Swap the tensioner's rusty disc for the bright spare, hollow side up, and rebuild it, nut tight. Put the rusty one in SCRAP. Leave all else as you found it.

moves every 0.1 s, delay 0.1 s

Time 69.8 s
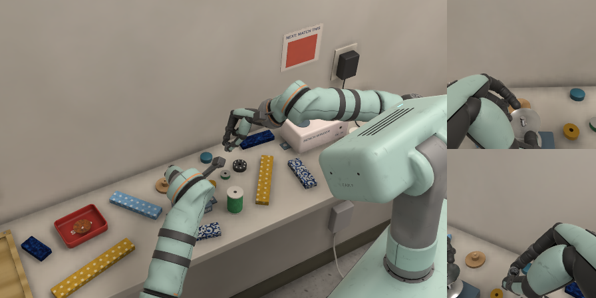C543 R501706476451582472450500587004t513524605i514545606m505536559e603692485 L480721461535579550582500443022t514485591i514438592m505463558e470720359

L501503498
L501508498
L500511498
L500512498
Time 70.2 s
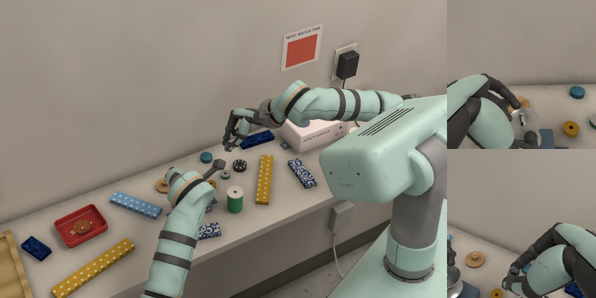C543 R501706476451582472450500587004t513524605i514545606m505536559e603692485 L480724461535579550582500443022t514485591i514438592m505463558e471721358

L501511498
L501508498
L500504499
hold
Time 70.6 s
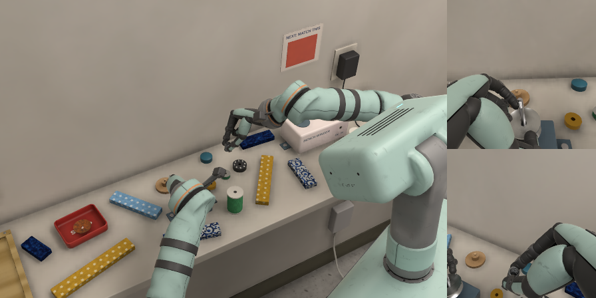C543 R501706476451582472450500587004t513524605i514545606m505536559e603692485 L481729460536579550582500443022t514485591i514438592m505463558e471723356

hold
hold
Lt499499500i500502500
L500497498t500501500i500501500
Li500499500
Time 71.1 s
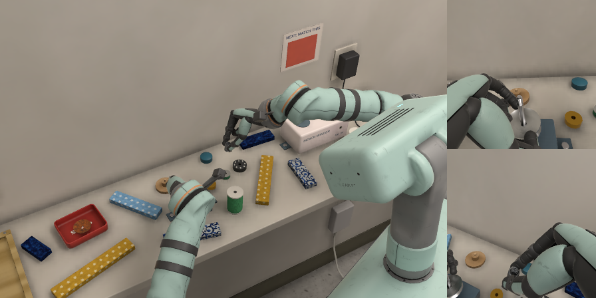C543 R501706476451582472450500587004t513524605i514545606m505536559e603692485 L481729460536579550582500443022t513485591i514438592m505463558e471723356

Lt500502500i500498500
Lt500503500i500496500
Lt498505500i499493499m500500502
Lt499504500m500500504
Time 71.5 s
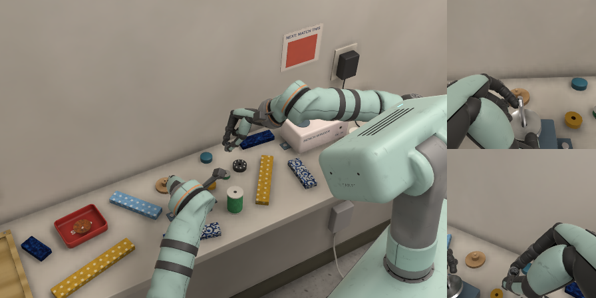C543 R501706476451582472450500587004t513524605i514545606m505536559e603692485 L481729460536579550582500443026t513488591i513434592m505464558e471723356

hold
Li500499500m500500503
hold
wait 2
L499491496
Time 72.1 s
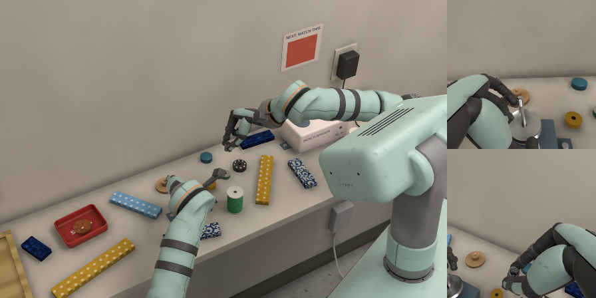C543 R501706476451582472450500587004t513524605i514545606m505536559e603692485 L481729460536579550582500443031t513490591i513431591m505464562e471723356

R499499497 L496484492e492493498
R494499493500500499500 L490479483e487492491
R486500488 L484477473500499500500e484493484
R474501480500500498500 L479480464499498500500
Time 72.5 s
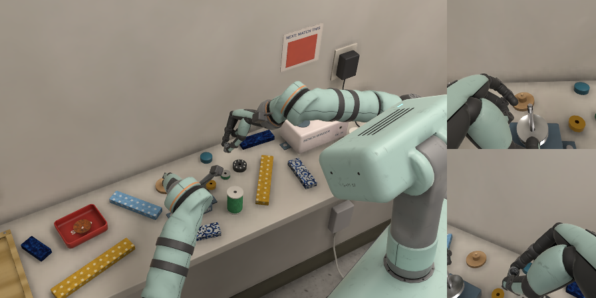C543 R498706474452583472450501587004t513524605i514545606m505536559e599692485 L476721454535579551582500443031t513490591i513431591m505464562e466721352

R466502474500500497500 L478485457499498501500
R463504472500500497500 L477487454499497501500
R466507474499500497500 L477488454498497501500
R478510482 L478488454498497501500
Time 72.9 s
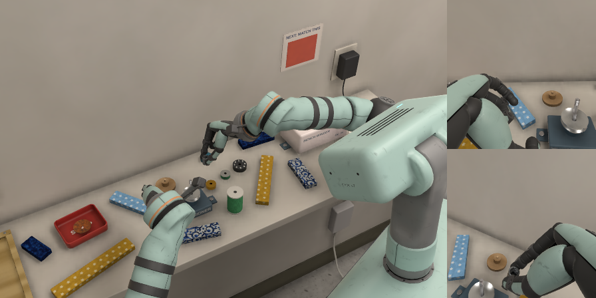C543 R484708464455585471450503587004t513524605i514545606m505536559e580694482 L468716437532580551584500446031t513490591i513431591m505464562e460720337

R491512491 L479488455498497501500
R498508497 L480489457498497500500
R501501499500500500500 L482490461498497500500
L486492470
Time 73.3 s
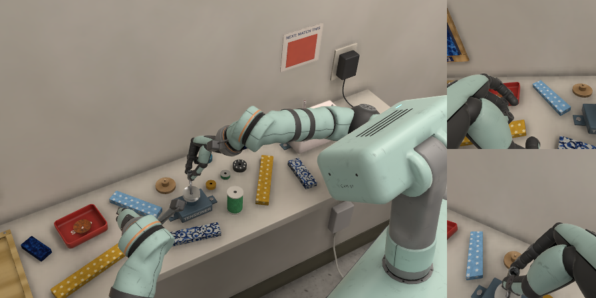C543 R480713460456585471451504587004t513524605i514545606m505536559e577696481 L458712418529581551587500450031t513490591i513431591m505464562e455716320

L491494481499499501500
L496497491
hold
hold
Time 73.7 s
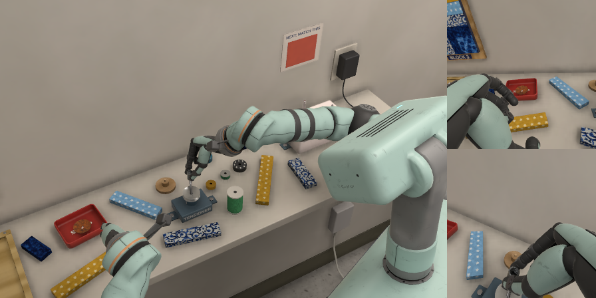C543 R480713460457585471450505587004t513524605i514545606m505536559e577696481 L455710411528582550588500452031t513490591i513431591m505464562e455715315

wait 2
L501498499
hold
L502498500
hold
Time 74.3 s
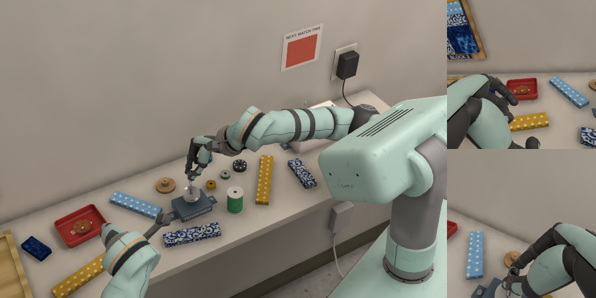C543 R480713460456585471450504587004t513524605i514545606m505536559e577696481 L455710411528582550588500452031t513490591i513431591m505464562e455714315

hold
hold
R501500500
R501501500
R501502500
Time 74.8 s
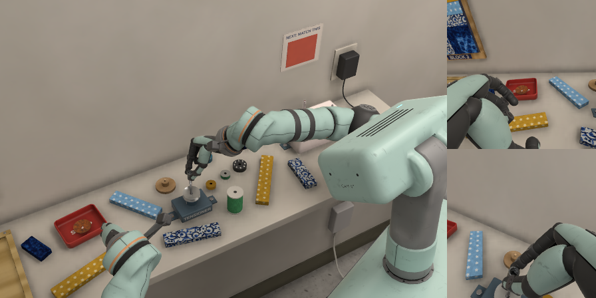C543 R480713460456585471450504587004t513524605i514545606m505536559e577697481 L455710411528582550588500452031t513490591i513431591m505464562e455714315

R501502500
R501501500
R501501499
R501500499
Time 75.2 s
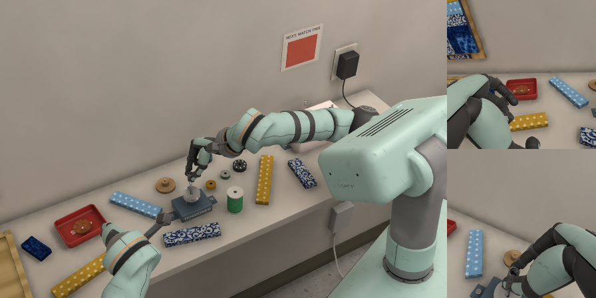C543 R480715460456585471450505587004t513524605i514545606m505536559e577697481 L455710411528582550588500452031t513490591i513431591m505464562e455714315

hold
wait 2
R501503499
R501508499
R501511500
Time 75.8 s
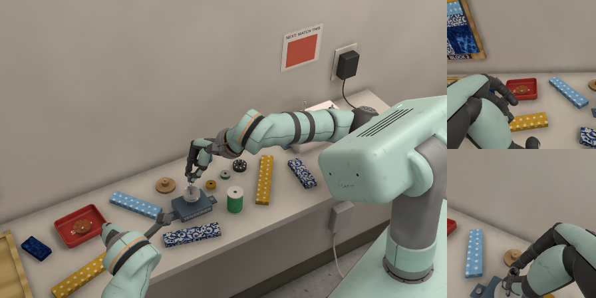C543 R480716460456585471451504587004t513524605i514545606m505536559e578699480 L455710411528582550588500452031t513490591i513431591m505464562e455714315

R501511500
R501512499
R501512499
R501509499
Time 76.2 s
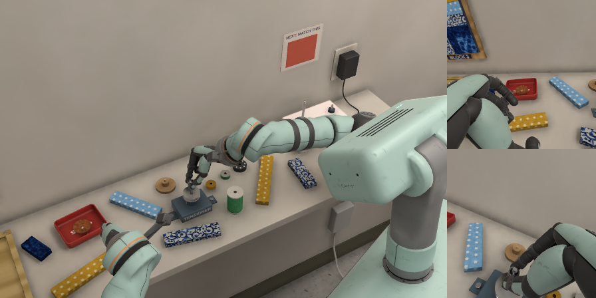C543 R480722460457585471450505587004t513524605i514545606m505536559e579702479 L455710411528582550588500452031t513490591i513431591m505464562e455714315

R501507500
R501504500
hold
hold
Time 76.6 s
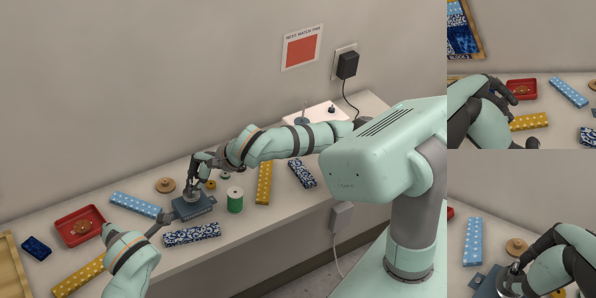C543 R480725461457585471450505587004t513524605i514545606m505536559e579704479 L455710411528582550588500452031t513490591i513431591m505464562e455714315

hold
Rt500503499
R501497499t499500500i500501500
Rt500499500
Rt500498500i499502501
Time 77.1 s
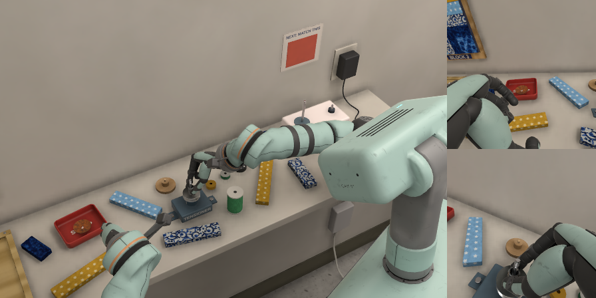C543 R480725461456585471451504587005t512523605i514545606m505536559e579703479 L455710411528582550588500452031t513490591i513431591m505464562e455714315

Rt501498500i500503501
Rt500497500i499504501
Rt500493499i499512499m500500501
Ri499512499m500500502
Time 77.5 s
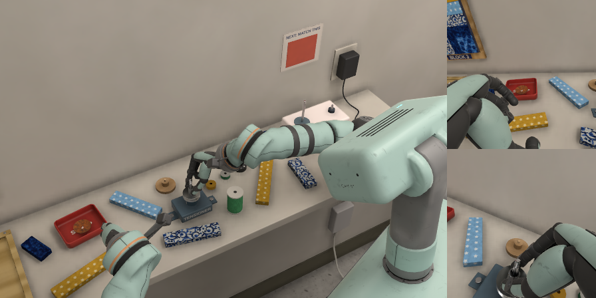C543 R480725460456585471450504587011t512520605i513550607m505536559e579703479 L455710411528582550588500452031t513490591i513431591m505464562e455714315

Rt500497500m500500503
Rt500501500m500500502
Rt500503500m500500502
hold
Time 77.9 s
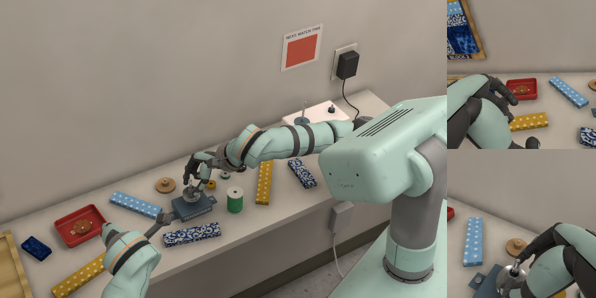C543 R480725460456585471450504587017t512519604i512560606m505536562e579703479 L455710411528582550588500452031t513490591i513431591m505464562e455714315

Rt500502500
Ri500499500
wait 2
R503492501t500495500i500505500
R507484503t500489500i500511500
R516480510500501500500
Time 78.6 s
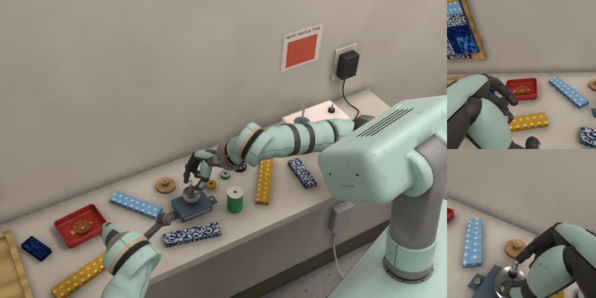C543 R481722461456585471451504587022t512516605i513563606m505536562e580702480 L455710411528582550588500452031t513490591i513431591m505464562e455714315

R525482517500503500500
R531494524501506501500
R534507530501508502500
R535514532501510502500
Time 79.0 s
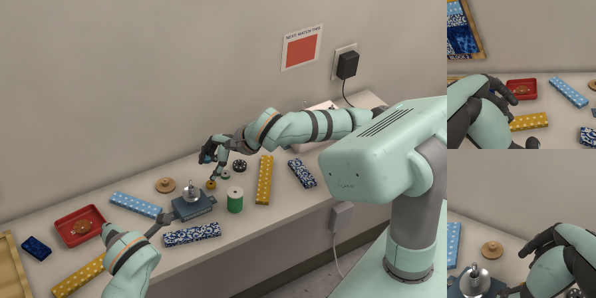C543 R493719472453585475458503591032t512509605i512570606m505536562e594699483 L455710411528582550588500452031t513490591i513431591m505464562e455714315

R535515532501510502500
R534515532501510501500
R534514531501511501500
R531514529501510502500
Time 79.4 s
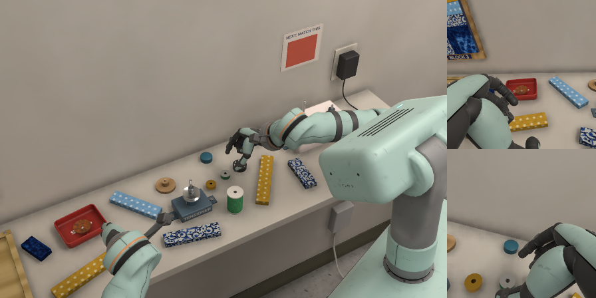C543 R508726487447584484472501596032t512508604i512570606m505536562e611699482 L455710411528582550588500452031t513490591i513431591m505464562e455714315

R527515525500509502500
R515514517500506501500
R504512508501503500500
R499507501
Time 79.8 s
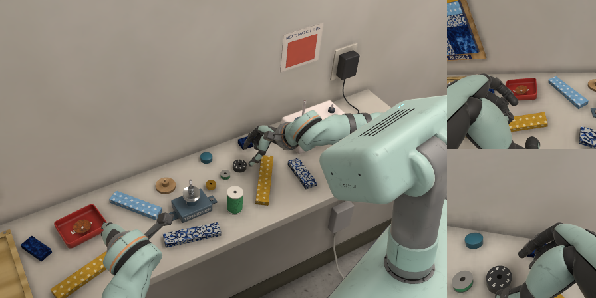C543 R514733495445582489481500598032t512508604i512570606m505536562e618701480 L455710411527582550588500452031t513490591i513431591m505464562e455714315

hold
hold
R501498499
hold
R497502499
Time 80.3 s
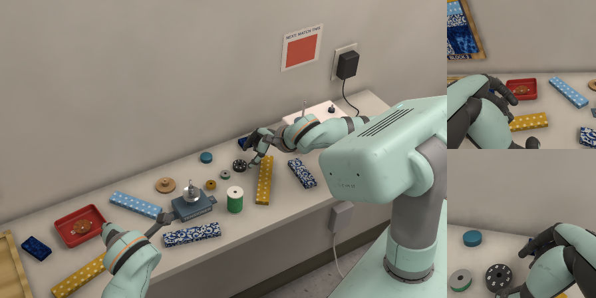C543 R514734495445583490481500598032t512508604i512570606m505536562e618702480 L455710411527582550588500452031t513490591i513431591m505464562e455714315

R494505498
R491508498
R490510497
R494510498
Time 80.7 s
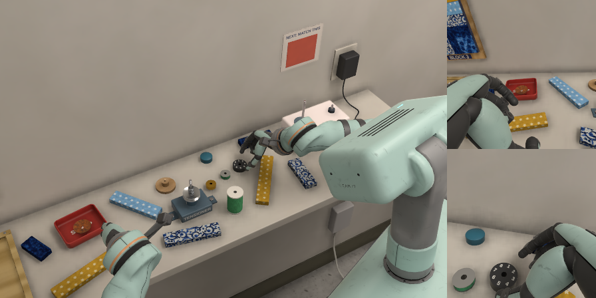C543 R510738495445583490481500598032t512508604i512570606m505536562e614705480 L455710411528582550588500452031t513490591i513431591m505464562e455714315

R498508498
hold
R500500499
hold
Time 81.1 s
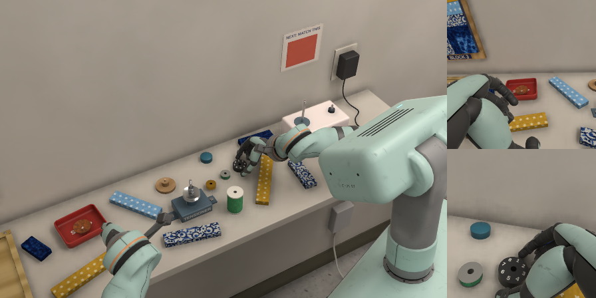C543 R510740494445583490481500598032t512508604i512570606m505536562e613707479 L455710411527582550588500452031t513490591i513431591m505464562e455714315

hold
Rt500504500i500498500
Rt500506500i500496500
hold
Rt500505500i500495500
Rt500504500i500495500
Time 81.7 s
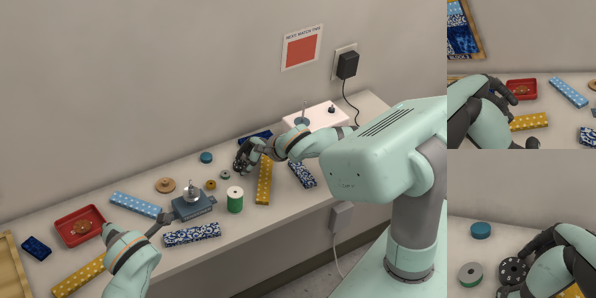C543 R510740494445583490481500598026t513513605i513567606m505536562e613707479 L455710411528582550588500452031t513490591i513431591m505464562e455714315

Rt500504500i500494500
Rt500504500i500493500
Rt499504500i500493500
Rt500503499i501495499
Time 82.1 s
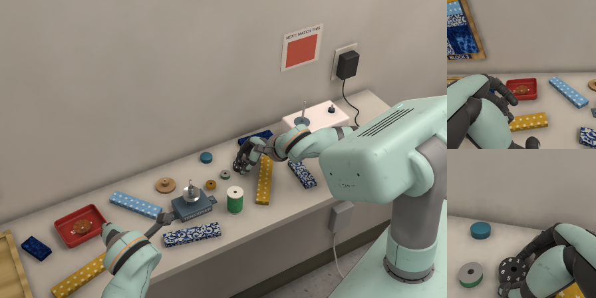C543 R510740494445583490481500598021t513516605i513562606m505536562e613707479 L455710411528582550588500452031t513490591i513431591m505464562e455714315

Rt500507499i501492498m500500498
Rt501510498i501490497m500500497
Rt500506499i500495499
R500497499t500505499i500497499m500500497
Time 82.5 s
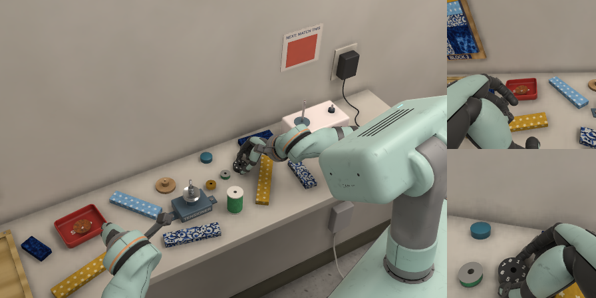C543 R510740494445583490481500598019t513516605i513559605m505536560e613707479 L455710411528582550588500452031t513490591i513431591m505464562e455714315

R500492499m500500497
R501486499
R501484499m500500498
R501485499
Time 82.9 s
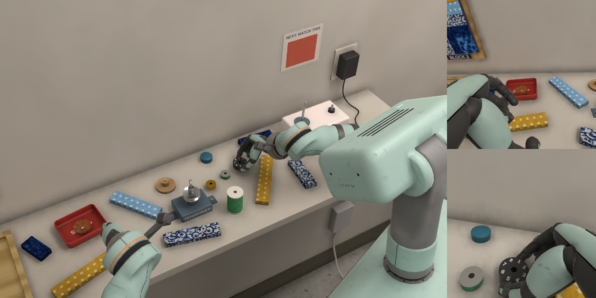C543 R510737494445583490482500598020t513516604i512561605m505536557e613705480 L455710411528582550588500452031t513490591i513431591m505464562e455714315

R501490499e498493503
hold
hold
hold
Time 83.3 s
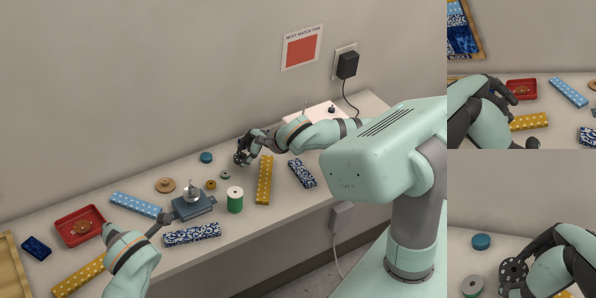C543 R510734494445583490481500598020t513516604i512561605m505536556e613703481 L455710411528582550588500452031t513490591i513431591m505464562e455714315

R496495494500499500500
R490490488500497500500
R482484479500494500500
R475478471500492500500
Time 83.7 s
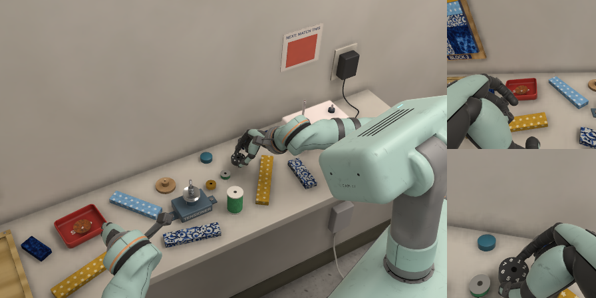C543 R507731491445583488478500598020t513516604i512561605m505536556e609704481 L455710411527582550588500452031t513490591i513431591m505464562e455714315

R471475466500490500500
R470474465500490500500i501495499
R470474464500490500500t500506499i501494499m500501499
R470474464500490500500t500505499
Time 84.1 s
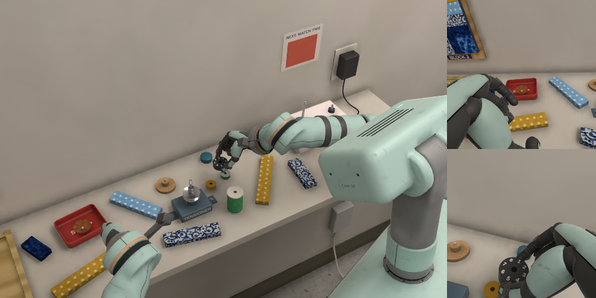C543 R494721476448583480465500594020t513516604i513561605m505536556e593702482 L455710411527582550588500452031t513490591i513431591m505464562e455714315

R471476466499490501500t500506499e464490498
R474480469499491501500t500507499i501493499m500500499
R483492479500494500500t500509499i501492499m500500498
R492504489500497500500t500507499i501493499
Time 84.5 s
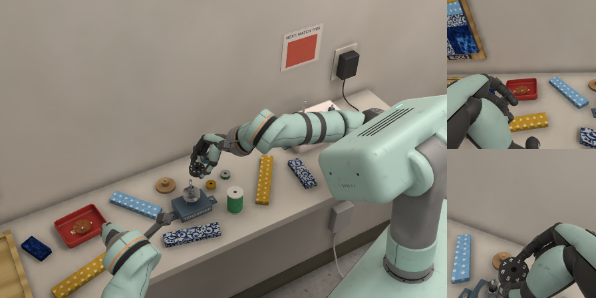C543 R482713462451583473452500588020t513516604i513560605m505537555e580699481 L455710411528582550588500452031t513490591i513431591m505464562e455714315

R498505496t500506499i500494499
R501501499t500504499i500496499
Rm500500501
Rm500500502
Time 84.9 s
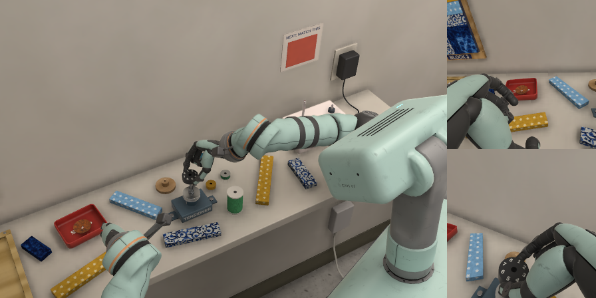C543 R481715460451583472451500587020t513516604i512561605m505537554e580700480 L455710411528582550588500452031t513490591i513431591m505464562e455714315

R501499499i501496500
R501500499
R501501500
R501501500
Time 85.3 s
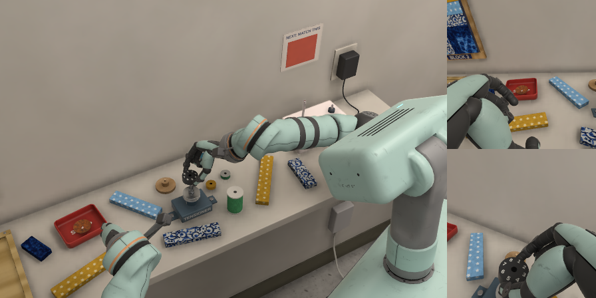C543 R481715460451583472451500587020t513516604i513561605m505537556e580701480 L455710411528582550588500452031t513490591i513431591m505464562e455714315

R501501499
R501501499
R501501499
hold
